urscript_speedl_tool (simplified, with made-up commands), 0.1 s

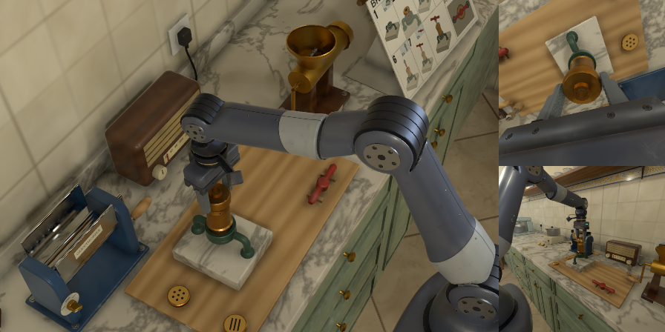R -121 1086 831, 0 100 -1, -62 0 -78, 58. Base. Camera 1296, -4 77 64, 100 5 0

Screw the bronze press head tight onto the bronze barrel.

speedl(in_tool([-0.006, -0.003, 0.030, 0.00, 0.00, 0.00]), a=5)
rq_move(143)
set_base([0.000, 0.000, 0.00])
